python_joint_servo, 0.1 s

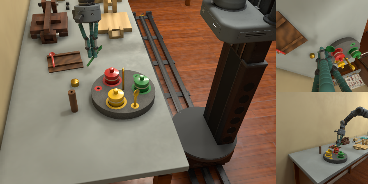R joints 15 -17 54 76 8 62 41, 661 71 967, -2 34 -94, -95 -29 -9, 11. Torso joints 850. Base. Camera 677 1046 1647, -16 -72 -68, -98 19 3
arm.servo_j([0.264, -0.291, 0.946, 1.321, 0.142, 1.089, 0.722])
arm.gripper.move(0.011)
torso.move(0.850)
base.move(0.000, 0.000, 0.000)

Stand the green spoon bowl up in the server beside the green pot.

arm.servo_j([0.198, -0.248, 0.954, 1.280, 0.039, 1.257, 0.948])
arm.gripper.move(0.009)
